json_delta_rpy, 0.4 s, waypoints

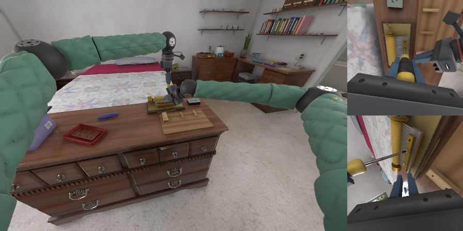R 803 -23 114, 60 56 -58, -42 -39 -82, 14. L 862 -48 214, 0 1 -100, -100 8 0, 29. Base. Head -6 35. Camera 143 -10 462, 81 -8 -58, -10 -100 0

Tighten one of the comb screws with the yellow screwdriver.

{"right": {"position": {"x": 0.1, "y": 0.1, "z": -0.5}}, "left": {"position": {"x": 2.0, "y": 2.6, "z": -4.2}, "rotation": {"roll": -0.8, "pitch": -0.1, "yaw": -50.7}, "grip": 0.00}, "base": {"forward": 0.0, "left": 0.5, "turn_left": 0.0}, "head": {"pan": 0.5, "tilt": -0.2}}
